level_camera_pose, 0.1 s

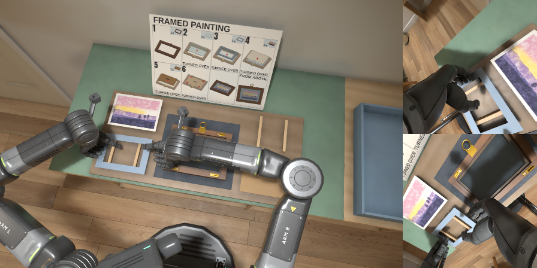R -178 915 275, -85 50 15, 51 86 -1, 42, tips 15 18 125, 21 75 125, 4 75 125, -12 76 122, -27 79 110. L -335 956 302, 47 88 -8, 87 -47 -15, 55, tips 15 -11 124, 21 -82 125, 4 -82 125, -13 -82 121, -27 -84 109. Base. Camera 1012, -2 94 34, 100 2 0
R455729319415550515551586499042t500500500i500500500m500500500r500500500l500500500 L416739325547588492587453485055t500500500i500500500m500500500r500500500l500500500 B500500500

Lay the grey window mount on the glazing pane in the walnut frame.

R455729319415550515551586499035t500504500i500495500m500495500r500495500l500497500 L416740325i500499500
